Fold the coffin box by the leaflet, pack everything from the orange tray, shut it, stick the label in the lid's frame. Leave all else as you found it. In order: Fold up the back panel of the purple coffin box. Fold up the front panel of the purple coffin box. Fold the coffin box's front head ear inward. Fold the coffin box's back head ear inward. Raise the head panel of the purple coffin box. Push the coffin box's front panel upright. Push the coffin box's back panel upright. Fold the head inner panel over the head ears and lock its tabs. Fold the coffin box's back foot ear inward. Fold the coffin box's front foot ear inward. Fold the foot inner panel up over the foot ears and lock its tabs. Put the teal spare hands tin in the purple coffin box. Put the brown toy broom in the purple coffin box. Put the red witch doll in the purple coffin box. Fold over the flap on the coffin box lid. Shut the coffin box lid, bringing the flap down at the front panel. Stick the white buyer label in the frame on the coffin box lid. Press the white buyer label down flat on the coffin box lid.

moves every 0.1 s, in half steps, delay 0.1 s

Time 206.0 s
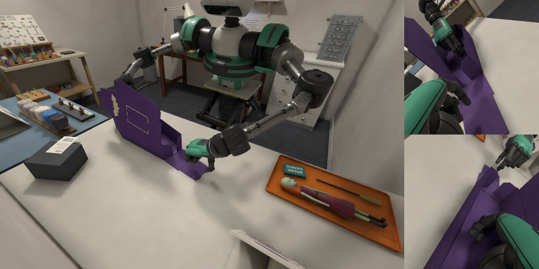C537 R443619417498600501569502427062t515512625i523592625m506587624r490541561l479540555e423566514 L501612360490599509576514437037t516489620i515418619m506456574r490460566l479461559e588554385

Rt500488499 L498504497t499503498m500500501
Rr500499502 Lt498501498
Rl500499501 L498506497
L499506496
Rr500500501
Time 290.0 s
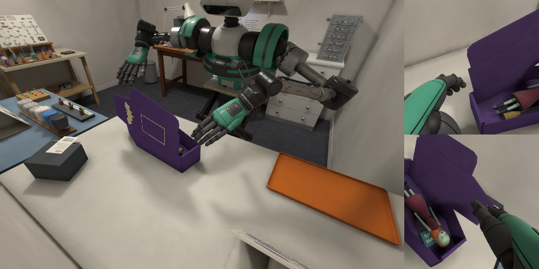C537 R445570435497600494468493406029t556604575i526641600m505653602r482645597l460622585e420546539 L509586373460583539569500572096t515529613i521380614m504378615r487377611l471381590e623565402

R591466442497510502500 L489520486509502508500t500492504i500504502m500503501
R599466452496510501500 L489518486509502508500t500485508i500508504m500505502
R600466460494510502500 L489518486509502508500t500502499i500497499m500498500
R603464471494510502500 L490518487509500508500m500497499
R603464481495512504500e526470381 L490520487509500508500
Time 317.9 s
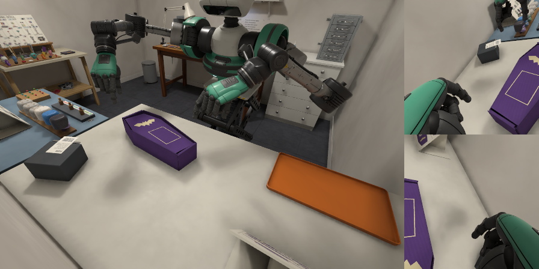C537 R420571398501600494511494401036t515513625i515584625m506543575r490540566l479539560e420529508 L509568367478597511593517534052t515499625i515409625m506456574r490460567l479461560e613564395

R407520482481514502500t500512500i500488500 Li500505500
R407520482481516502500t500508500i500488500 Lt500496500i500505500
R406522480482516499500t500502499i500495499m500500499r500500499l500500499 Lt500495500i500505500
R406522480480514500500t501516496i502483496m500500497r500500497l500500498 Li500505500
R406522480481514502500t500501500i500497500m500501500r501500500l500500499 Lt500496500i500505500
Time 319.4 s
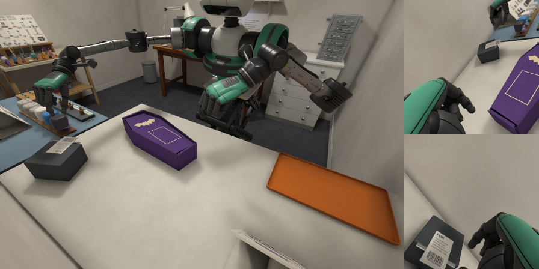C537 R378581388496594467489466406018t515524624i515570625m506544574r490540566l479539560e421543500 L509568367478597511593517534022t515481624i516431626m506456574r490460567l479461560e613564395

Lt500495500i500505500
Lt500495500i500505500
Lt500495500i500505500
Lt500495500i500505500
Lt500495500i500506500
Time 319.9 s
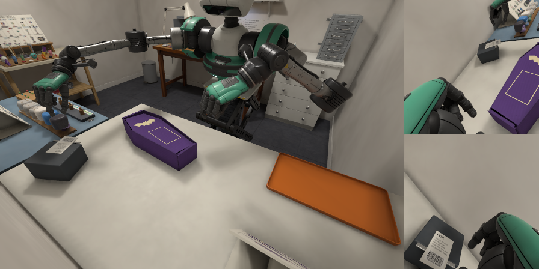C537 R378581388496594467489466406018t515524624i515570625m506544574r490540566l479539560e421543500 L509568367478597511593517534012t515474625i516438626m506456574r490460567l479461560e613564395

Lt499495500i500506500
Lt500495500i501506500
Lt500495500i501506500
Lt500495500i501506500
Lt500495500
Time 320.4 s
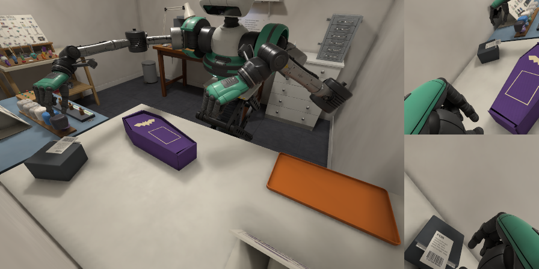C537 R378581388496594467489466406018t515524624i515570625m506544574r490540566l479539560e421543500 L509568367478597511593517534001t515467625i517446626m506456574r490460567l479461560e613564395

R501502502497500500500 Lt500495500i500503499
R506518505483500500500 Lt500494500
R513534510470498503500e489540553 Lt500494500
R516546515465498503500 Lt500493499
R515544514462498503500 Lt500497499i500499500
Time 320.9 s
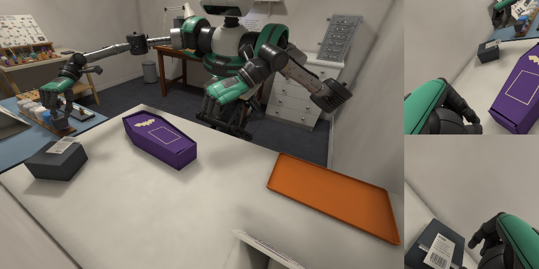C537 R381587389495586449491449414018t515524624i515570625m506544574r490540566l479539560e419550508 L509568367478597511593517534000t515462625i517450625m506456574r490460567l479461560e613564395

R517546512462498503500 Lt500498499
R516546511462498503500
R516546508464500505500 Lt500497499
R512546503462500503500 Li500499500r500499499
R508548487462500503500e573616458 Lt501496499
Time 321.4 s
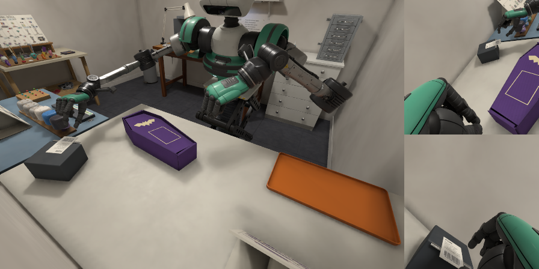C537 R384597390493565425494424435018t515524624i515570625m506544574r490540566l479539560e426575515 L509568367478597511593517534000t515463625i517451625m506456574r490460566l479461560e613564395

R500548473465500503500e578594424 Ll500500499
R500538463477500502500 L500500500
R501520464487500500500 Lt500496499
R500502477
hold
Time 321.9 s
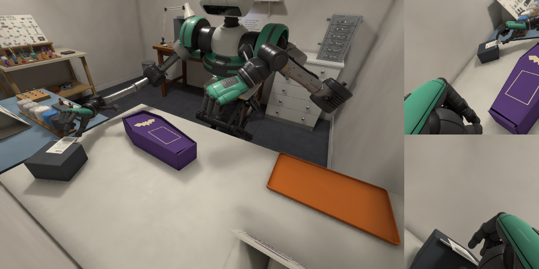C537 R384603383493554416495416447018t515524624i515570625m506544574r490540566l479539560e438586500 L509568367478597511593517534000t515463625i517451625m506456574r491459566l479461559e613564395

hold
hold
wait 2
R501498502498500501500
hold
hold
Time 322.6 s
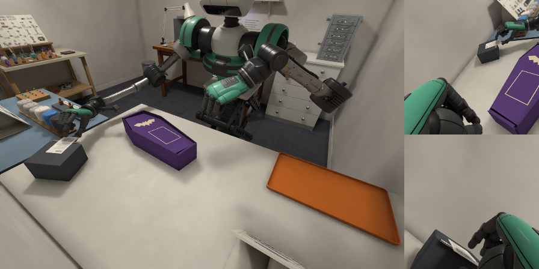C537 R384603383492553416495415447018t515524624i515570625m506544574r490540566l479539560e438586500 L509568367478597511593517534000t515463625i517451625m506456574r491459566l479461559e613564395

Lt500497499
hold
hold
R500500500 Lt500496499m500500499
Lr500500499
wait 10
Li500498500
Lt500497498
hold
Lt500496499i500499500
Lt500494498i500501499m500500499r499500499l500500499
Rt500502500i500498500 Lm500500497r499500497l500500498
Rt500505500i500496500 Lt500495499i500499500l500500498
Ri500496500 Lt501495499i501500500m500500497l500500498
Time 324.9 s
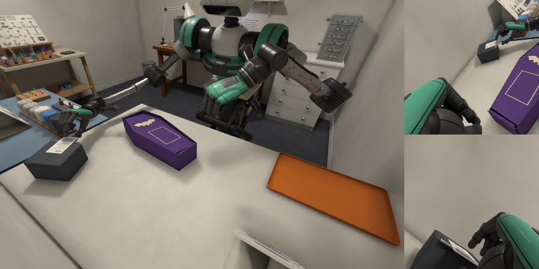C537 R384603383492553416495415447015t515526624i515568625m506544574r490540566l479539560e438586500 L509568367478597511593517534000t514463624i517452624m506456571r490460563l479461557e613564395

Rt500504500i500496500 Lr500499498
Rt500504500i500496500 Lt501496499i500499500r500499499
Ri500495500 Lm500500501
Rt500503500i500495500 Lr500500501
Rt499504500i500495500 Li500498500
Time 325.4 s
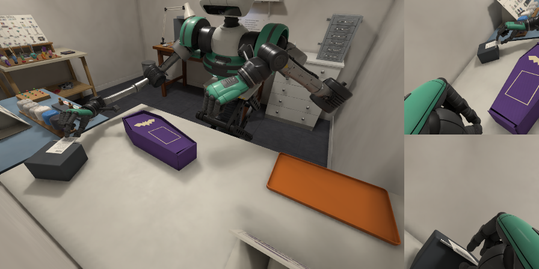C537 R384603383492553416495415447006t515531624i516562625m506544574r490540566l479539560e438586500 L509568367478597511593517534000t515463625i518452625m506456570r490459562l478461556e613564395

Ri500495500
Rt500504500i501495500 Lt500496498l501500501
Rt500504500i500495500
Rt500504500i500495500
Rt500504500i501495500 Li500499500m500500499l500500499
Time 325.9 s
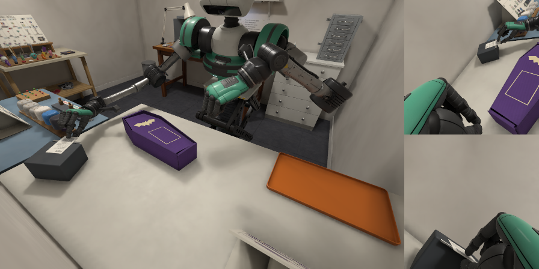C537 R384603383492553416495415447000t515536624i516555626m506544574r490540566l479539560e438586500 L509568367478597511593517534000t515463624i518452625m506456570r490459562l479461557e613564395

Rt500504500 Lr500500499
Rt500505500i500499500 Ll500499499
Rt500502499i500497499 Li500499500m500500499r500500499l500499499
Rt500507497i501491497m500500499r500500499l500500499 Lm500500499r500500499
Rt501511496i502485495m500500497r500500497l500500498
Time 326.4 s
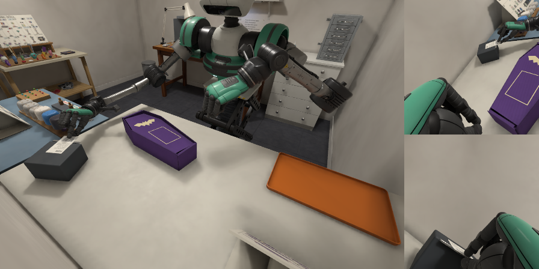C537 R384603383492553416495415447000t515538625i516554626m506544574r490540566l479539560e438586500 L509568367478597511593517534000t515463624i518452625m506456569r490459561l478460555e613564395

Rt502515494i503482493l501500497
Rm500500497r500500497
Ri503484494m500500497r500500497l501501497
Rm500500497r500500497
Rt500514495i498484493m500500497r500500497l500500498
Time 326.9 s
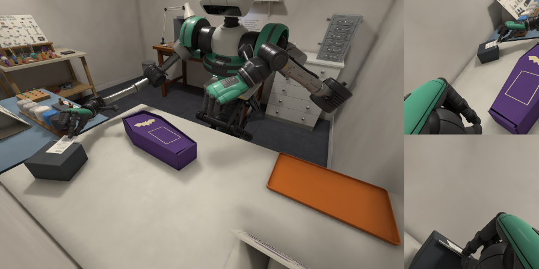C537 R383602383492553415495415448000t517539624i525550626m506544569r490540561l479540555e438586499 L509568367478597511593517534000t515463624i518452625m506456569r490459561l478460555e613564395

Rm500500497r500500497l500500498
R506494501t501515495m500500497l500500498 L495500504499502498500i500498500
R506472501503500500500 L482506509498506497500i500498500
R507448502t504516494i493486493m500500497r500501498l500501498 L468510514499512496500i500498500
R510426503506500501500 L462512516498514494500i500498500
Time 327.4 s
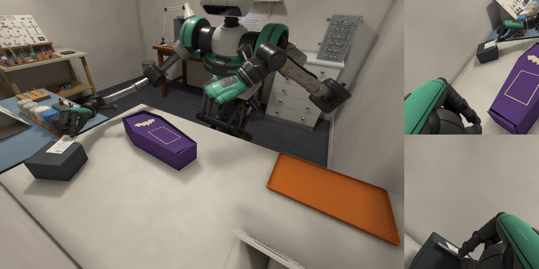C537 R384597383492553416495415447000t514542623i524546624m506544565r490540558l479540553e437586502 L506570368480597511594516530000t515463624i518452625m506456568r490459561l478460555e609565394

R518418504504498499500t506507498i495493497m500501498 L462510516496514495500i500498500
R535418504504494499500t504504499i498495498r500501499l500501499 L462510516496512495500i500498500
R561436505503490500500t506506499i500494498m500501499e467468547 L462510516496512495500i500498500
R582454504500484500500t506507498i500493497r499502499l500501499 L464512515496512495500i500498500
R598474504500480500500t507509497i501491496 L464512515496514495500i500498500
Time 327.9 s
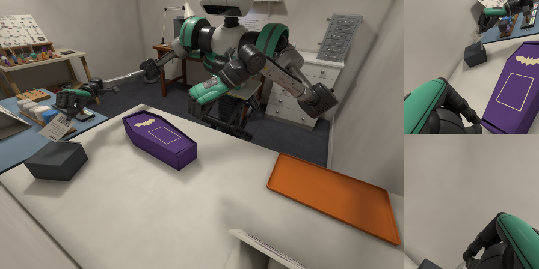C537 R396580384497556417498417444000t509542623i517548624m506545563r490541556l478541551e429579513 L497573372486599510598512519000t515463624i518452625m506456568r490459561l478460555e598568391

R604484505500480500500t508510497i502490496 L464512515496512495500t500496499i500498500
R604488505499478498500t508511497r500501500 L463510517496512495500i500498500
R603494508498476497500t508511496i502489495 L463510517496512495500i500498500
R604498512499472496500t506507499i500494498e504508515 L462510516496514495500i500498500
R602504516499470496500t506508499m500500502r500500501l501500501e506510515 L464512515498514494500i500498500
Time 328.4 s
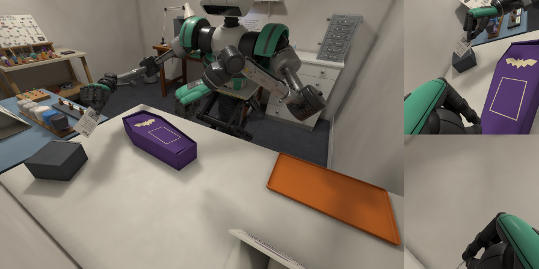C537 R422578386514555418508417445000t509542623i518547624m506545563r490543556l478542551e429580519 L487576376492599509599507507000t515463624i518452625m506456568r490459561l478460555e588569389

R600510520496468495500t508513496i502489495m500500501e513520510 L464512515498512494500i500498500
R598516522494466492500t507509498i501492497e521530504 L464510515496512495500i500498500
R598520524496464491500t507506499i500494498m500500501l500499501 L465512516496512495500i500498500
R596522526496464491500t507511496i500488494 L462510516496514495500i500498500
R596522526496464491500t507498501i499504501m500499500 L463512517496514495500i500498500
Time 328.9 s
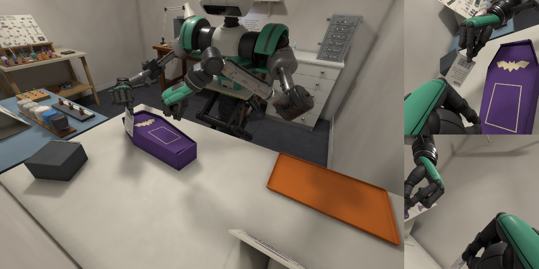C537 R448582392540551424518414452000t508544623i519545624m506545564r490543557l478541552e433586521 L478579380498600507600502496000t515463624i519452625m506456568r490459561l478460555e577568389

R596524526496464491500t508513496i502488494m500499501r500499501l500500501e534540489 L462510516498512497500
R578520522495470494500t506497502i497508503m500499504r500499503l501499503 L470510513498510497500t500497499
R544510512498482497500t508511497i501493497m500499505r500499504
R514502505m500500501r500500501l501500501 L497500502
Rt508496502i499507503m500501498r500501498l500501499
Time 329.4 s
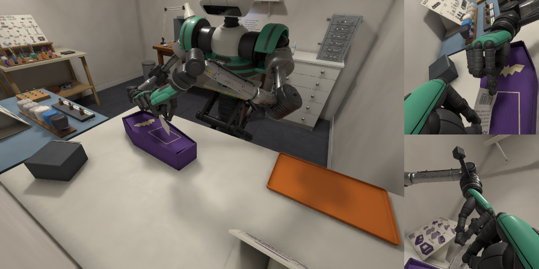C537 R464586396556547432523412458000t508547622i518543623m506543568r490542561l479540555e439592519 L473581382501600505599500489000t515463624i519452625m506456568r490459561l478460555e570568389

Rm500500501r500500501l500500501
R500500500502500499500t507495502m500499504r500499503l500499503
R500498500511506492500t508510497i502490496m500499503r500499503l500499502
R500496500521512484500t505508498i501490497m500501498r500500498l500501498
R501496502527516480500t505507498i502491497m500500497l501501498
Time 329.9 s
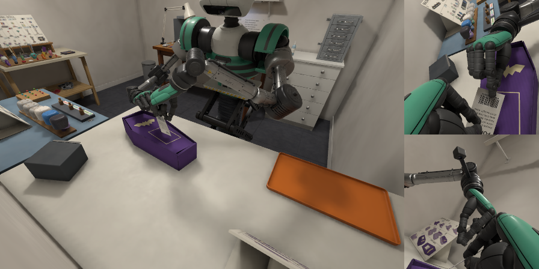C537 R464586396556549434517414451000t510541624i517548625m506543569r490541562l478540556e437591521 L473581382501600505599500489000t515463624i519452625m506456568r490459561l478460555e570568389

R503496500527516480500t505509497m500500497l501501498
R503494500530516480500m500500498r500501498l500501499 Li500498500
R503494500530516480500m500501498l500501499 Li500498500
R501494502530516480500t505511497m500501498l500500499 Li500498500
R503496500527516480500t506512497i501492497m500501498r500500498l500500498 Li500498500
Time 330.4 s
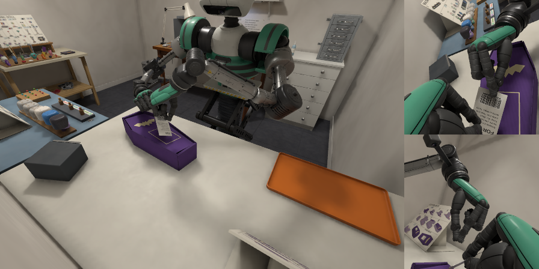C537 R464585396557555439497427432000t510541624i518548625m506544566r490542558l478541553e429580525 L473581382501600505599500489000t515463624i519452625m506456568r490459561l478460555e570568389

R503494500527516480500t506513496i501491496 Li500498500
R503496500529516479500t506513496i501490496m500500498r499501498 Li500498500
R501496502530516480500t506514495i501488495l500501499 Li500498500
R500498503528516481500t506515495i501486494 Li500498500
R498498501528516481500t506516494i500486493 Li500498500
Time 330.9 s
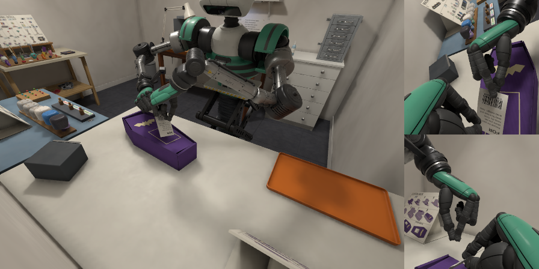C537 R465584396559559445475448418000t511544624i521546624m506545563r490543556l478542551e419553522 L473581382501600505599500489000t515463624i519452625m506456568r490459561l478460555e570568389

R498498501528516481500t505497502i496506502m500500502r500499502l501499502 Li500498500
R500498500530516480500m500499506r500498505l501498504 Li500498500
R501498502530516480500t507508497i501496498l501498504e509398466 Li500498500
R501498502530514480500t506494502i498510503 Li500498500
R500496500530514483500t505508497i500494498m500500502l501500501 Li500498500
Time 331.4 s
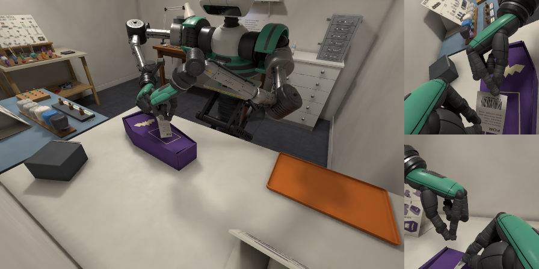C537 R465584397563560451455478414000t511548622i520544623m506544568r490541561l478540555e419528514 L473581382501600505599500489000t515463624i519452625m506456568r490459561l478460555e570568389

R500496500531516482500t505509497i499492497m500500498r500501499l500501499 Li500498500
R500496500528516481500m500500497r500501497l501501498 Li500498500
R500496500522512486500t507495502i499506502m500500499r500500499l500500499 Li500498500
Rm500500503r500499502l501499502 Lt500496499
Rm500500505r500499505l500499504
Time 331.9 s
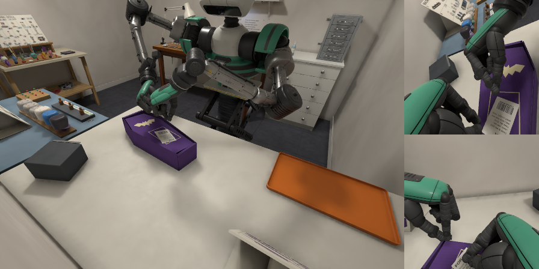C537 R466583397566561457444502417000t508547622i518545624m506544567r490542559l478540554e426510506 L473581382501600505599500489000t515463624i519452625m506456568r490459561l478460555e570568389

Rm500500505r500499505l501499504
Rt507496502
Ri500506502m500500502r500499502l500500502
R501500502t506496502
Rt506496501i500506502m500500501r500500501l500500501
Rt506500500i501502501r500501500l501500500
R498498501m500500498r500501498l501500498 L500502500500504500500
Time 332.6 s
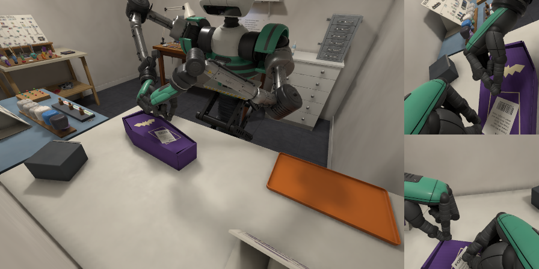C537 R465584397566562457444502417000t508546622i518545624m506544574r490540565l478539559e426510506 L473581382501600505599500489000t515463624i519452625m506456568r490459561l478460555e570568389

R493498508t505500500m500500497r500500497 L501506502498518504500
R485496514t504496501i500506502r500500498 L504510505496530508500
R482496519m500499500r500499500 L503512508497536510500i500498500
R482496519t504497501m500500501r500500501l500500501e497498522 L503512508497538510500i500498500
R483496518i501504502e497500520 L502512506497538510500
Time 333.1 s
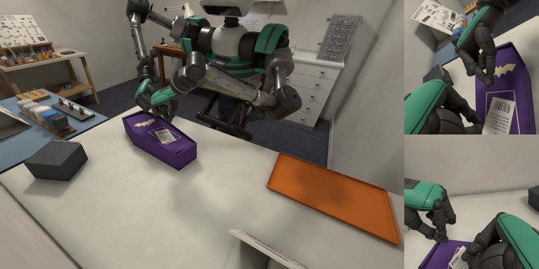C537 R463583400566562457444502417000t509546621i519545624m506543571r490540563l479539557e425510511 L473583383497600504595504469000t515463624i519452625m506456568r490459561l478460555e570570390

R482496516r500501500l500501500e497498522 L504512505497538510500
R480496517m500500499l500500499e493506528 L504512505496538508500
R480496517t503499500i501504501m500500498r500500498e491512529 L504514505496538508500
R482496516m500500497r500500498l500500498e491512529 L504514505494538509500
R482496516i501504502r500500498e492514526 L504514505497536510500
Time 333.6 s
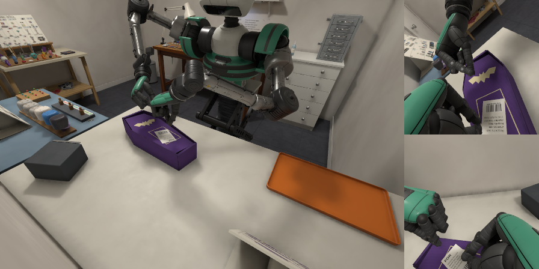C537 R458582404566562457444502417000t509546621i520545623m506544571r490541563l478539557e424512517 L473586384490599502579509440000t515463624i519452625m506456568r490459561l478460555e568571391

R482496516r500501498 L504512505497536510500
R484498512499500498500m500500499 L504512505496532508500
R490500507l501500499 L502506503498520504500i500498500
hold
L500500500500502500500
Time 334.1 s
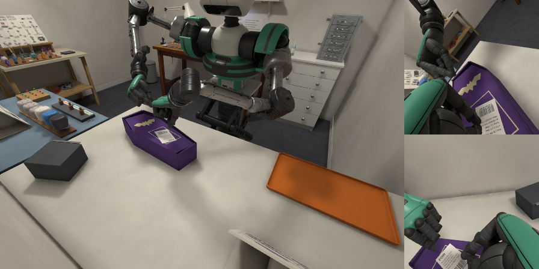C537 R454582407566561456444502417000t510546621i521547625m506544568r490541561l479540555e423514521 L474589385484599503561512422000t515463624i519452625m506456568r490459561l478460555e566571391

L500500500
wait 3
Li500497500
Lt499505501i498487503
Lt499521503i498469504m500500502r500500501
Lt498542501i498450501m500500504r500500502l501500501
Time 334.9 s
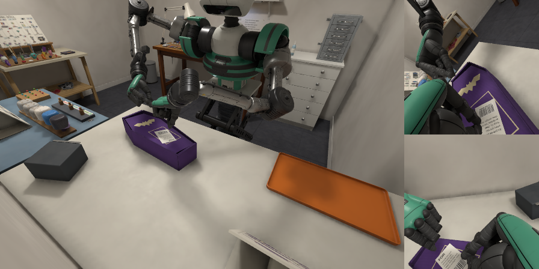C537 R454582407566561457444502417000t510546621i521548625m506544568r490541561l479540555e423514521 L474589385484599503561512422000t514465624i518448626m506456569r490459561l478460555e566571391

Lt501542498i498453497m500500505r500501504l501501503
Lt501532495i499469495m500500504r500501504
Li499484495l500501503
hold
Lt501502499i500495498r500500501
